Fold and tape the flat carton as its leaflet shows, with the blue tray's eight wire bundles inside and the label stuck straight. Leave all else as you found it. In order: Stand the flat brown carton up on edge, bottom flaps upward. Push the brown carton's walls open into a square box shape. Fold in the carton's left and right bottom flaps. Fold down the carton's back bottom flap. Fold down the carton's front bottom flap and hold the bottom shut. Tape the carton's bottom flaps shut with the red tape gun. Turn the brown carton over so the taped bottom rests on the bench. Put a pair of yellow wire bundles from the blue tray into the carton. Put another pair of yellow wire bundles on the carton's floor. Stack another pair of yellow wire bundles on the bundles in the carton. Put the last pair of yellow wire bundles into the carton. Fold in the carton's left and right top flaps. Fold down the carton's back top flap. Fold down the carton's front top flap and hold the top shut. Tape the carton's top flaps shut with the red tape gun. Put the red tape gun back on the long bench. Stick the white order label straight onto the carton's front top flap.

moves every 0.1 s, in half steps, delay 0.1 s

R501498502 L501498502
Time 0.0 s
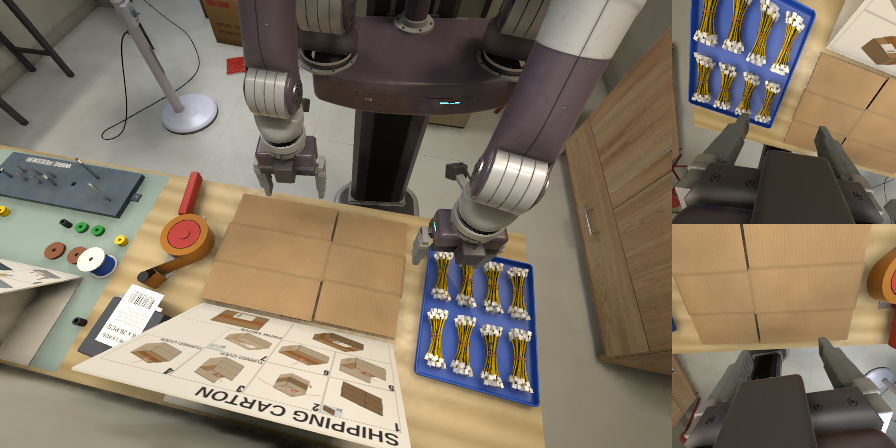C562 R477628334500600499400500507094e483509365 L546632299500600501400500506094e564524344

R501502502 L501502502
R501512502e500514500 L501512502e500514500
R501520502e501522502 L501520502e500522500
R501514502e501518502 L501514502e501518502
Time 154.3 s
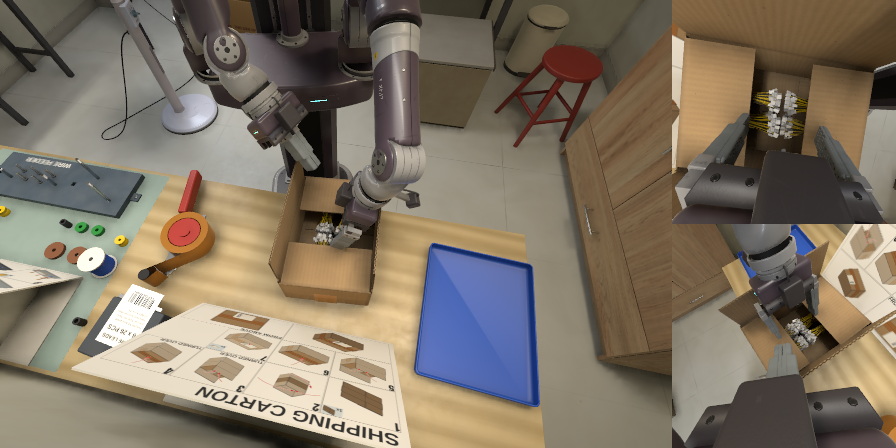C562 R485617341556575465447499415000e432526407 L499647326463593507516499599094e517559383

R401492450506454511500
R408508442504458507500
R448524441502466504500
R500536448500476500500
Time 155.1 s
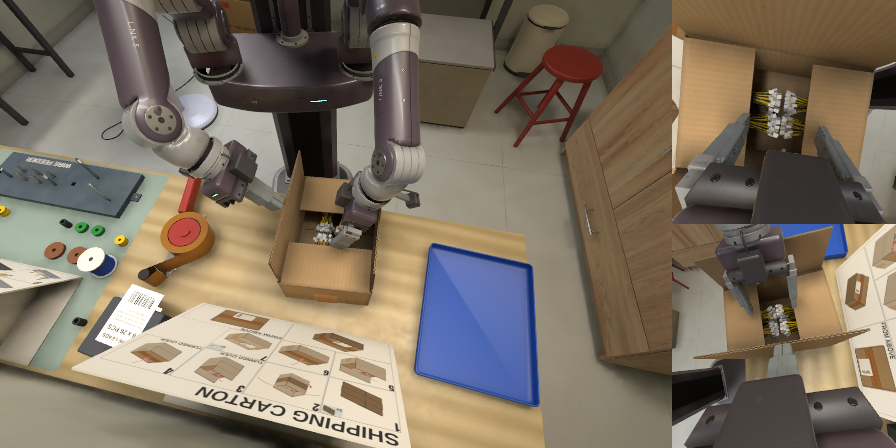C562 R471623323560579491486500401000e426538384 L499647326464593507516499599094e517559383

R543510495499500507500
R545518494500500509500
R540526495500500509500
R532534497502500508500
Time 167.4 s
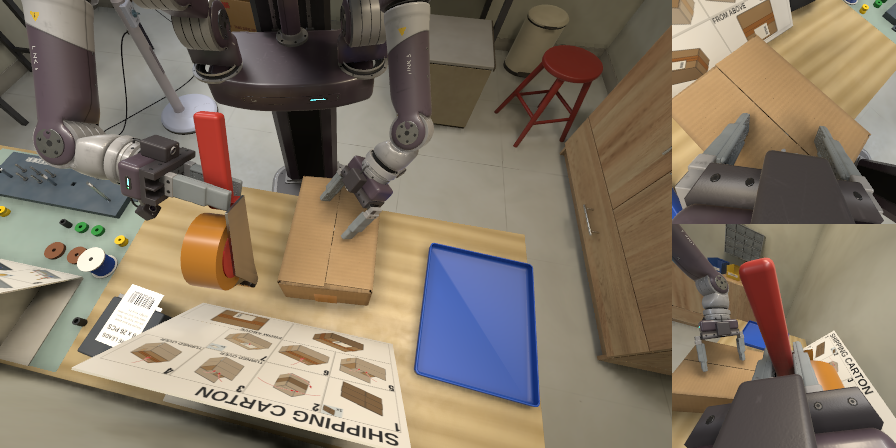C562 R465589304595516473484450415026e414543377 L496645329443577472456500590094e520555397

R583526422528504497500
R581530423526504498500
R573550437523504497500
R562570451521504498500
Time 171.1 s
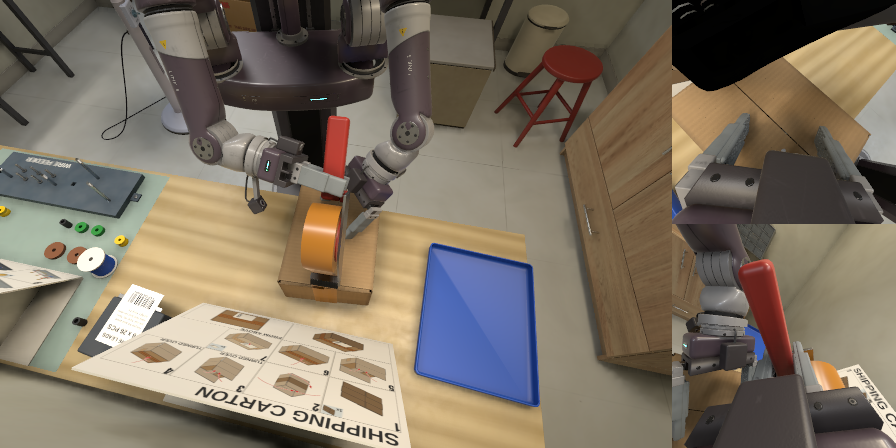C562 R501603319594511466484427433026e434545380 L496645329442577472456499590094e520556397

R499508503 L502502504500502500491
R499508512506498499500 L510482515500508500500
R501510522 L523462526500516500472
R502508529506500499500 L544462527498528501500
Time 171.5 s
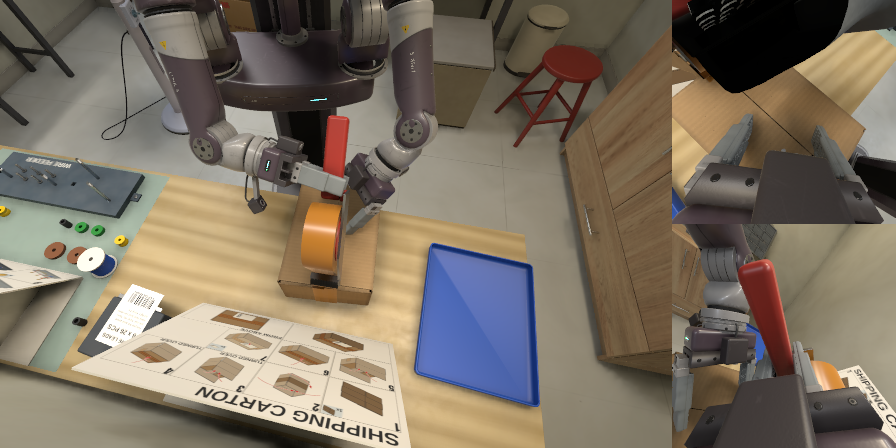C562 R501604320594510467485426434026e434545380 L498642331441577474459499591071e521555398

R502508529508500498500 L561480526499536503484
R504506525 L566504522499538503500
R504506525 L557524517501534502500
R504506529 L533532512501520502500
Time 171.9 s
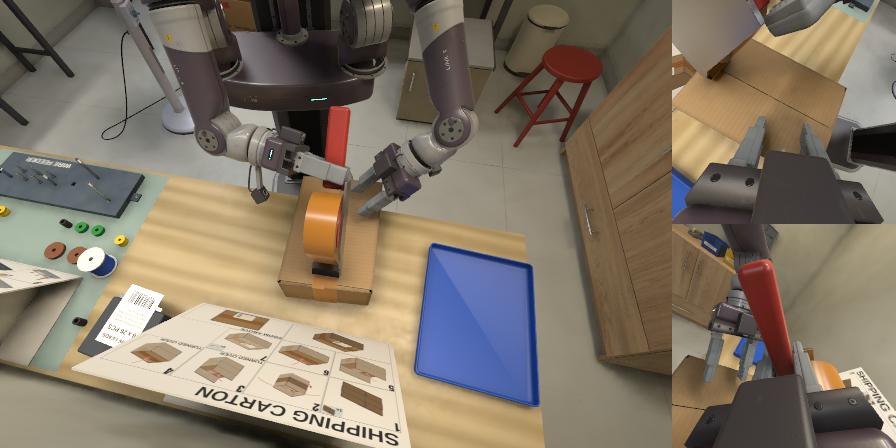C562 R502604326594510466484426435026e435543383 L510640336435575489484500599050e528555396

R504506534 L512528505
R504506546 L502518504
R504506554508496498500 L499508503
R507508569
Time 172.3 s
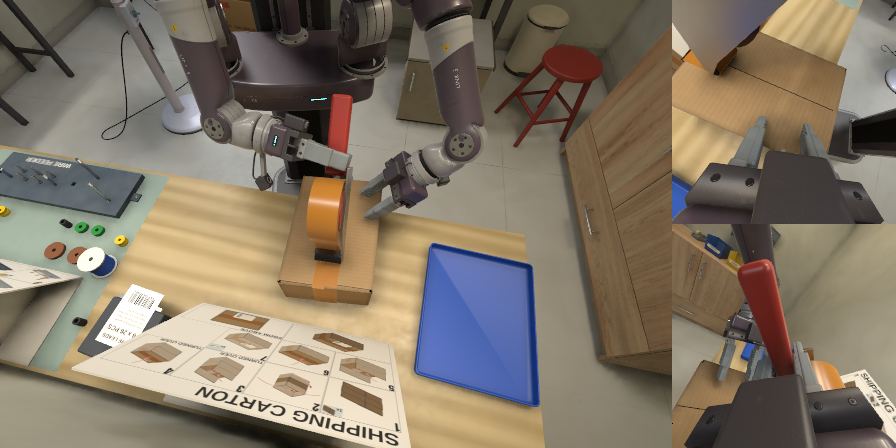C562 R502604334594510466484426435026e435541386 L513644337433574493489500599049e531559392

R511508580506494499500
R510508587506494499500
R509506590506494499500
R510506592506494499500
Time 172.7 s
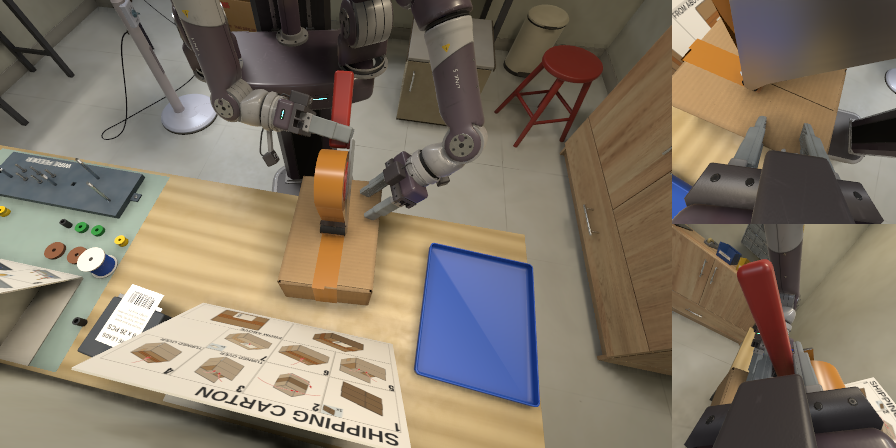C562 R504605351594510469486425435026e437538393 L513644337433574493489500599049e531560391

R511508594504494500500
R511510594504494500500
R510510587504494498500
R509508577
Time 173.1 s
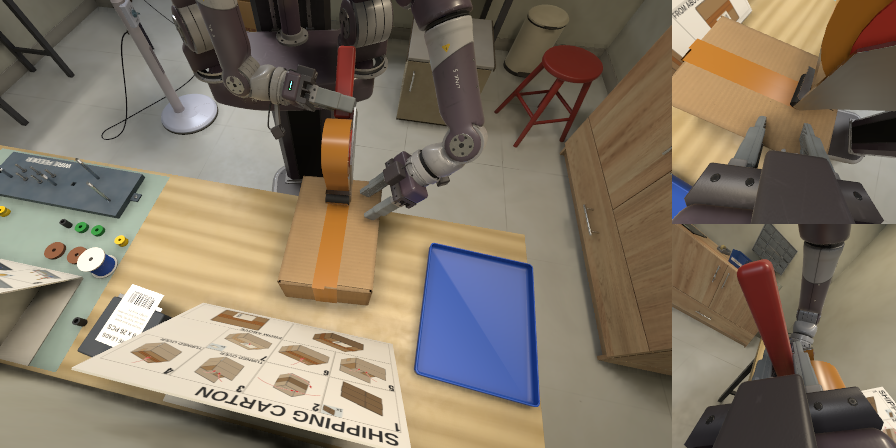C562 R506606371595509471488423437026e440535402 L513644337433574493489500599049e531560391

R509506563
R506504546
R503502532509498500500
R504494529
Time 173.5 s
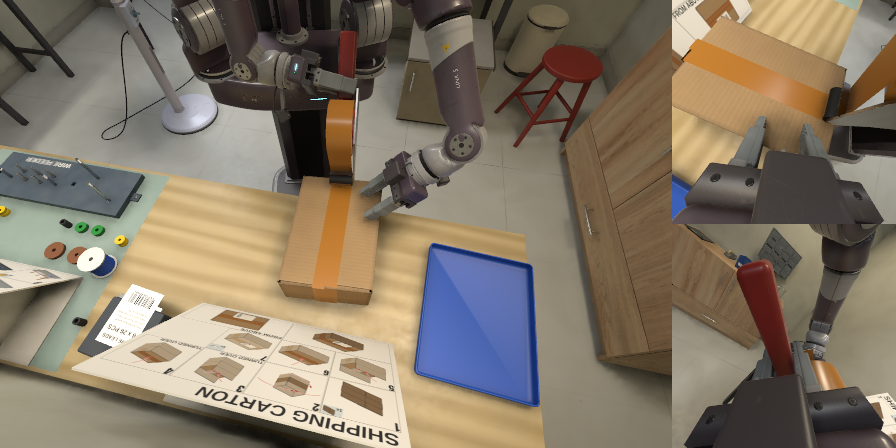C562 R507606383596509472489423438026e443535408 L513644337433574493489500599049e531560391

R505488531
R504494525
R503504514497498499500
R501520502
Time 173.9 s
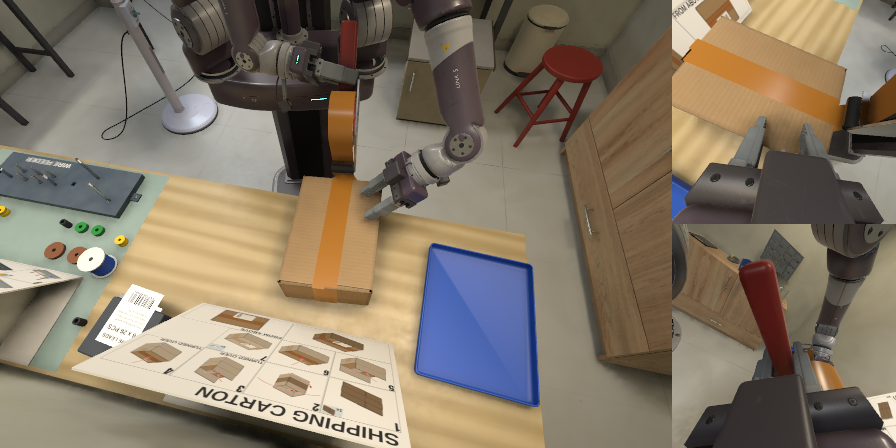C562 R508606389596510473489426434026e442533413 L513644337433574493489500599049e531560391

R500526491496500500500
R498520483487500500500
R497512481478500501500
R496510484479502502500
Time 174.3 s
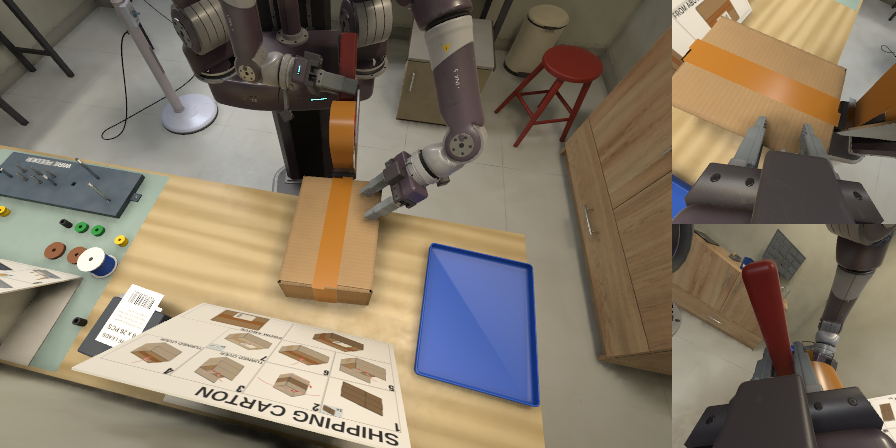C562 R508611387596509473490423437027e447538408 L513644337433574493489500599049e531560391

R497514490
R499520494
R499524494
R500522491493500499500
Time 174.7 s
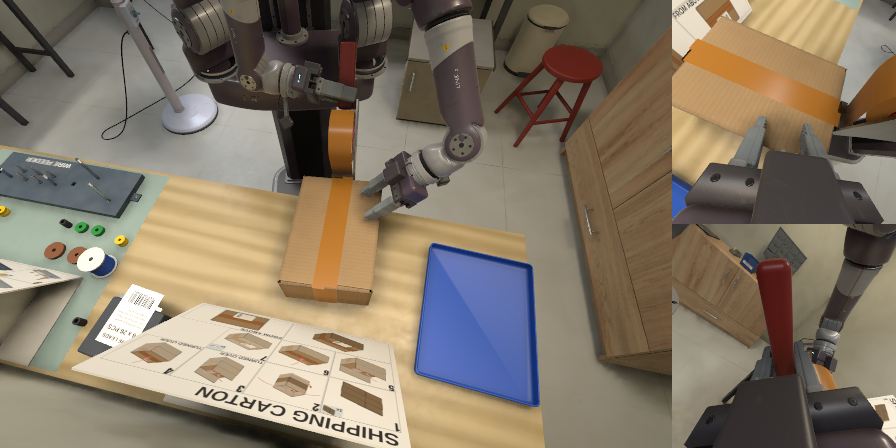C562 R508615386596509473490420441029e449542404 L513644337433574493489500599049e531560391

R499518489497500499500
R499502480504502498500
R497486472509502500500
R497478468512502501500
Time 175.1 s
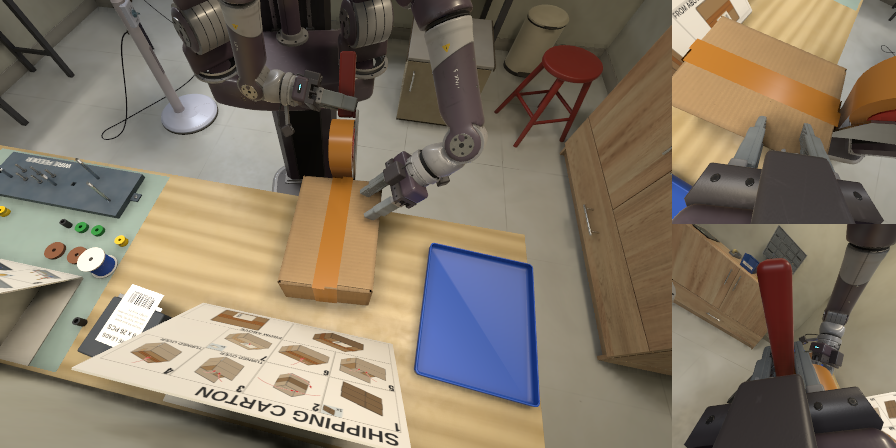C562 R508618384596509474490424436029e451546400 L513644337433574493489500599049e531560391

R496480471509502500500
R497488481502502499500
Re482498517
R499496494e487502518 Le500500500
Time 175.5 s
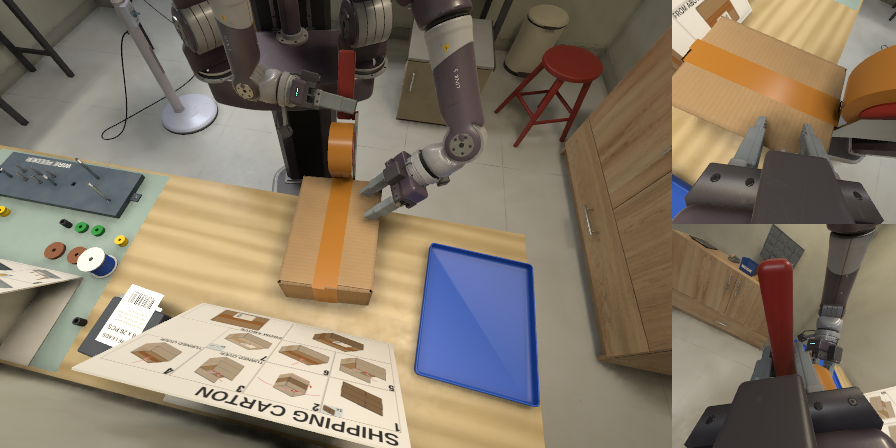C562 R507616380596512475490431428029e446541399 L513644337433574493489500599049e531560391

hold
hold
R501472511503502501500
R502444521513502500500
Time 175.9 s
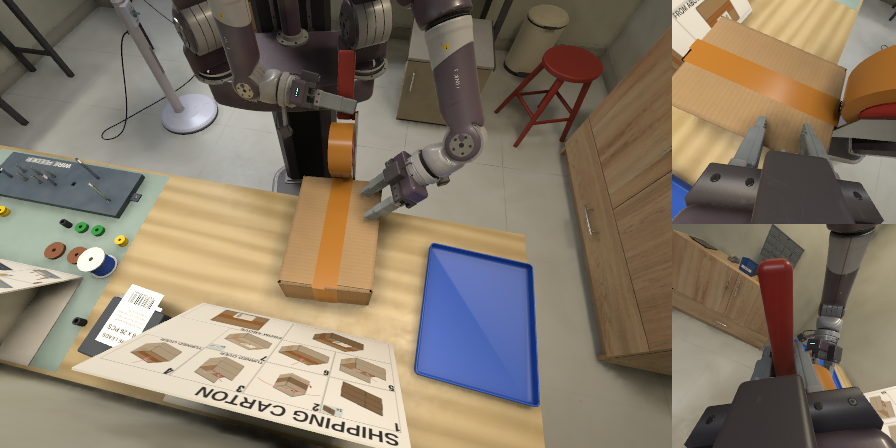C562 R507615380596512475489432428029e445542401 L513644337433574493489500599049e531559391

R501420506517500498500
R494406476515498499500 L500504504
R474422446 L504482512501496497500
R455450429495500498500 L512458527502490495500
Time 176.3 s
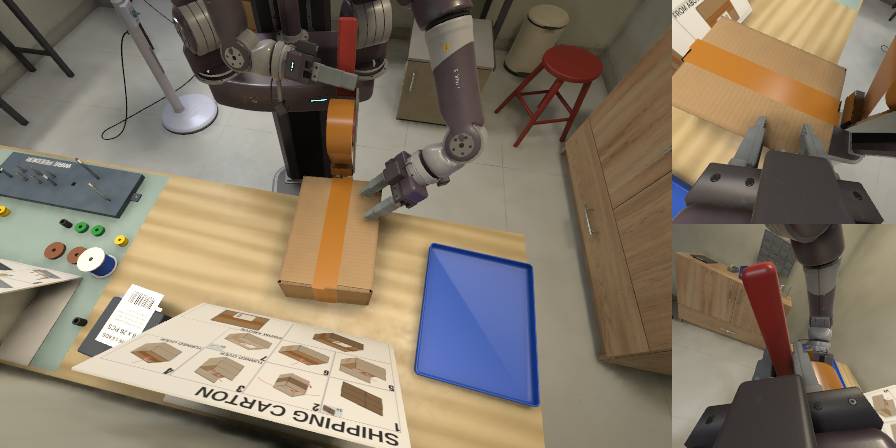C562 R506598378596515476489442419026e434529415 L513644337433574493489499599050e531559391

R454474434490500498500 L532456556501478493500
R463492452491502500500 L549470583502468492500
R479498477493502499500e496500488 L546480582502470492500e495448573
R493498495e501504488 L535488561503478494500e497458545
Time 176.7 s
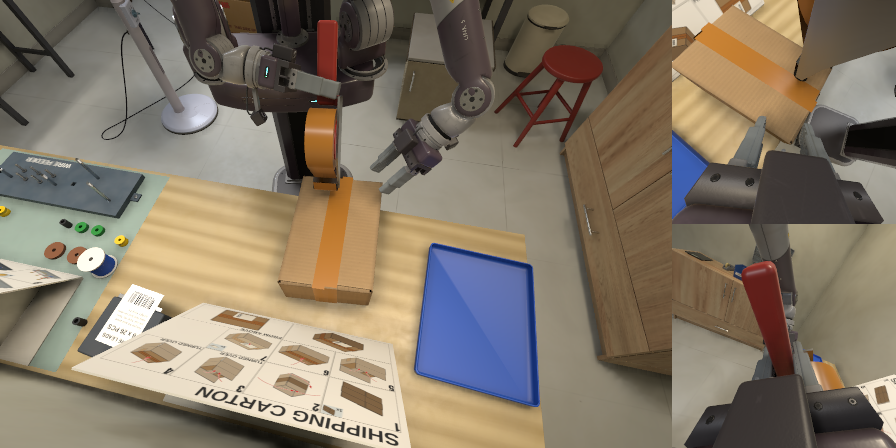C562 R498594365596514476489438422026e428528413 L521637350440578482471500596050e530550406

Re501502493 L520494533503488496500e500476521
R500500500
L499500503
hold
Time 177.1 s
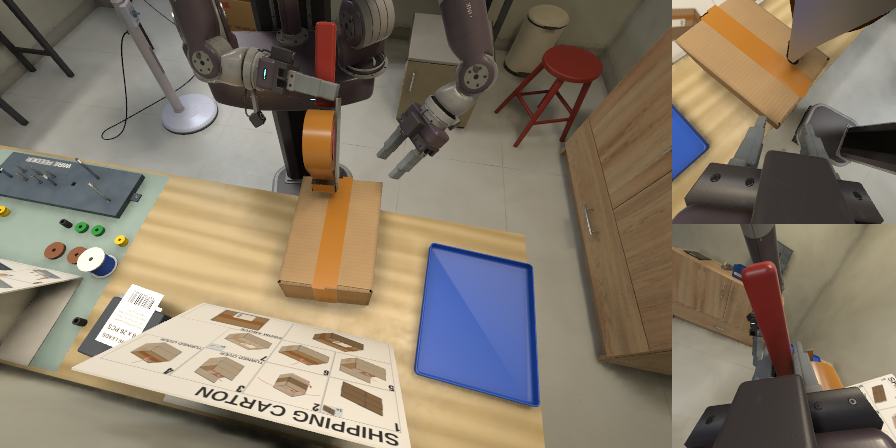C562 R497594365596513475489438422026e428528412 L524636356443579478463499593050e529544412

hold
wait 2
R497496504
hold
hold
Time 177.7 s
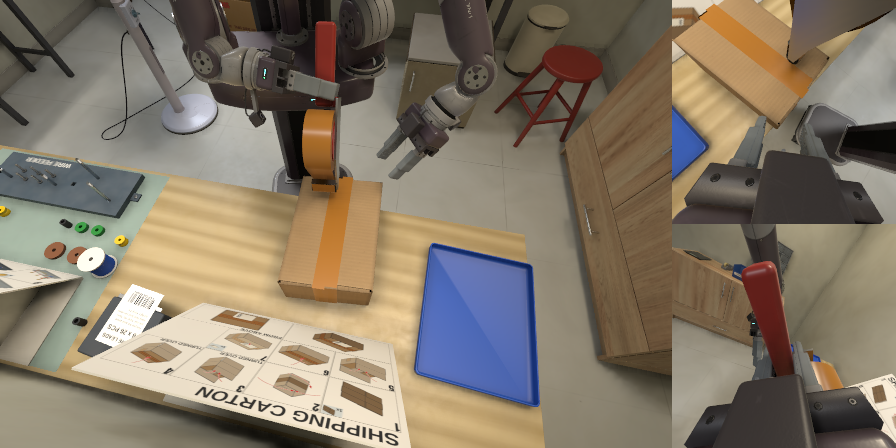C562 R497594365596513475489438422026e428528412 L524636356443579478464499593050e529544412

hold
R468500503495500498500
R436502502491500500500 L500496500
R409502503488502499500 L506486486500506500500
R396504505487502500500e480502501 L516476467499512503500e521498464
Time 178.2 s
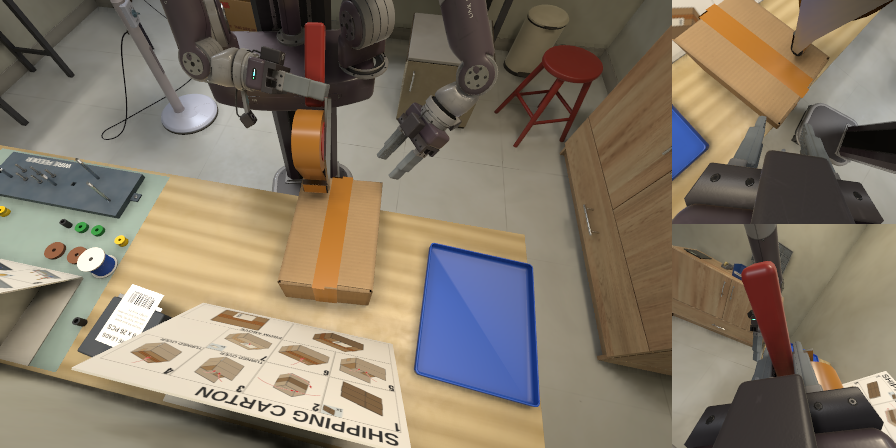C562 R490594365596513475488436424026e425528412 L524636356443579478464499593050e529544412

R394512500486500503500e458504484 L525466448498518505500e517500473
R396522492483496507500e455512470 L530460437498520505500e532516445
R400534483482494512500e450522461 L531460434498522505500
R404546476479492516500 L530460437498520505500
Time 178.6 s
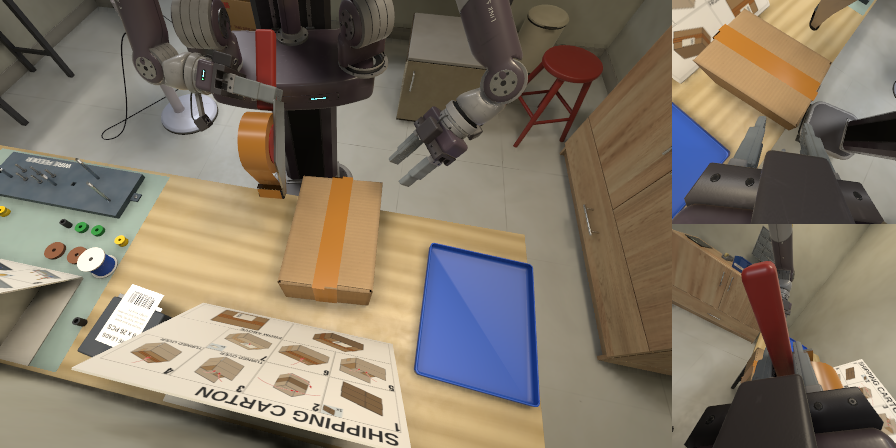C562 R467598365595513473491428431026e416529409 L530629345438577485475499597050e535545402

R405550475478490518500 L524466451498516505500
R403552475477492521500 L518476466497512504500
R403552475475492522500 L509486484
R403552475475492520500
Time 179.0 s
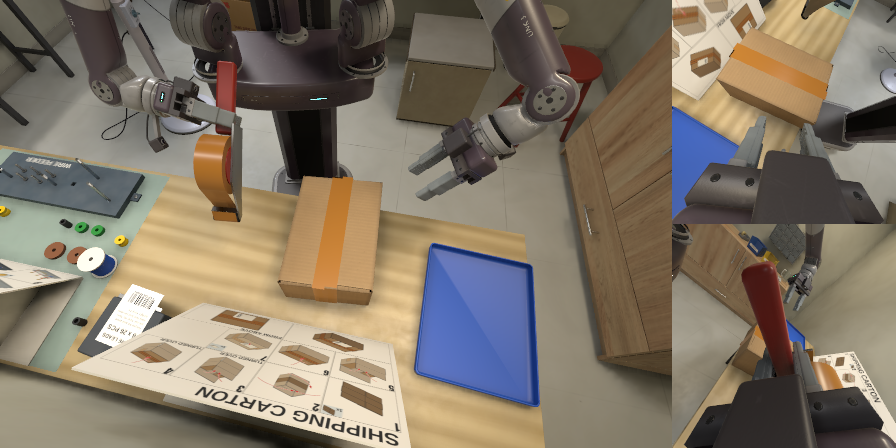C562 R446609359595523477505418443026e403535400 L536622334434575493488499599050e541550392

R403552475476492519500 L499498503500500500500
R405552474477492521500
R404554472475492522500
R404556472475492522500
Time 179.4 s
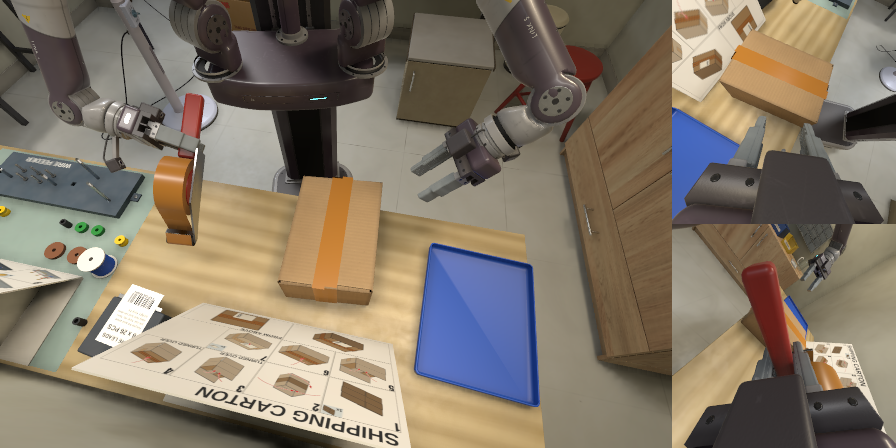C562 R425620352592533478521412458026e391543394 L536621333434575494489499599050e541551391

R407560474476490524500 L499498503
R416568479475490529500
R442588490473488539500
R470606503473484548500
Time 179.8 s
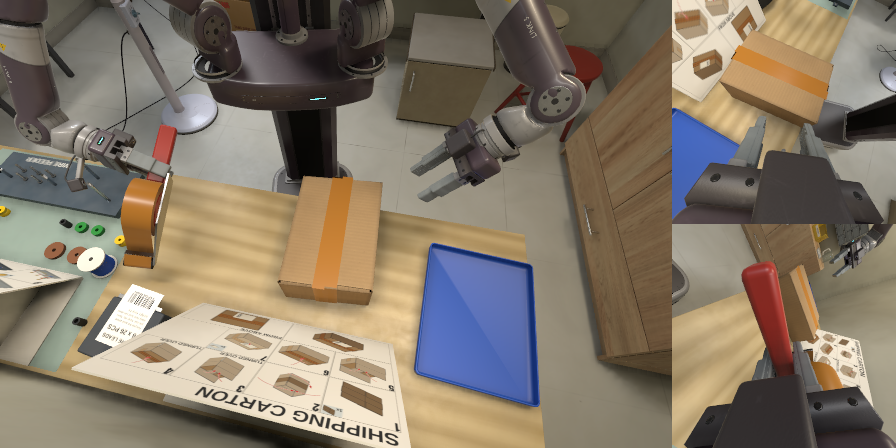C562 R405634346586545478540412475026e380553390 L536621333434575493489499599050e541551391

R484612508475482556500
R490606507476482562500
R500580504483486566500
R506552503492492570500
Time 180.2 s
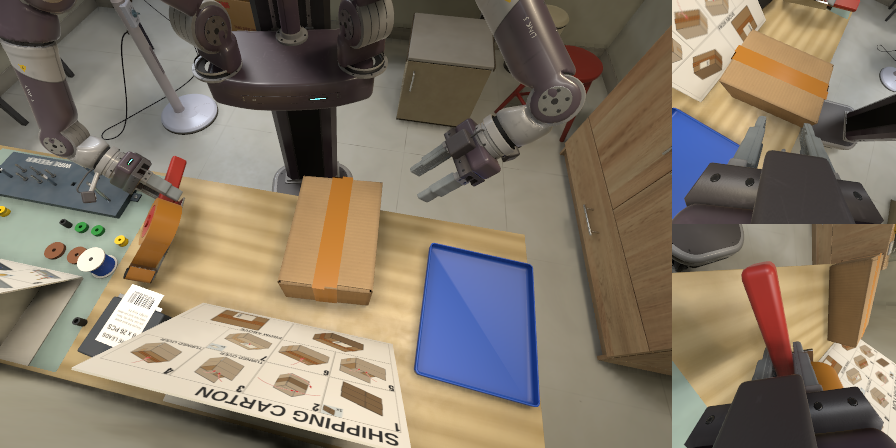C562 R400658347565573478573432495026e382557387 L536621333434575493489499599050e541551391

R508530502494496566500
R509520504498498560500
R508516502498498551500
R504514500499498541500
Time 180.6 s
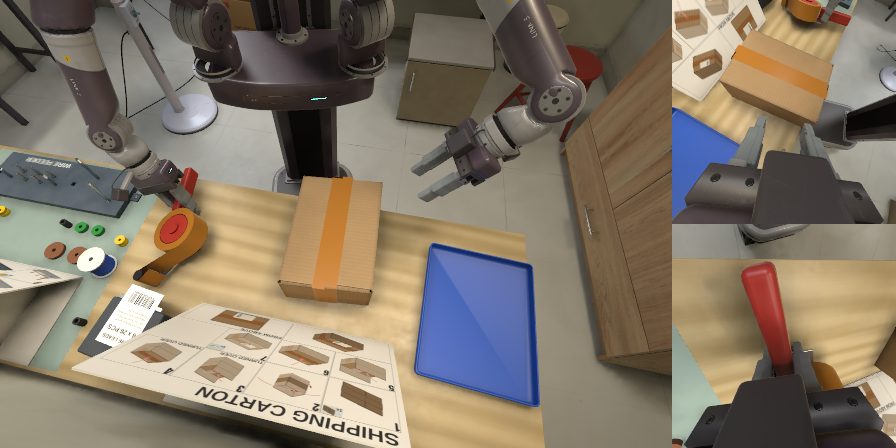C562 R401667347524595477597475498026e399550387 L536621333434575493489499599050e541551391

R503506501499498523500
hold
hold
R498496501
